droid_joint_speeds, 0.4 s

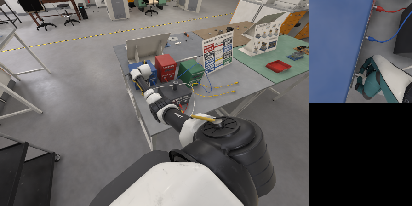R joints 44 12 50 8 -79 118, 637 -355 906, 55 45 -70, -30 -68 -67, 2, tips 18 34 106, 19 56 108, 7 45 62, -10 44 55, -22 42 51. Torso joints 441. Base. Head -38 52. Camera 53 -51 1536, 48 -38 -79, -62 -79 0

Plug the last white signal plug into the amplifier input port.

[0.01, 0.00, -0.02, 0.00, 0.01, 0.00, 0.87, -0.007, -0.061, 0.022, -0.013, 0.071, 0.023, -0.001, -0.001, 0.023, 0.000, -0.004, 0.019, 0.002, -0.005, 0.017, 0.000, 0.000, 0.000, 0.000, 0.00, 0.00]
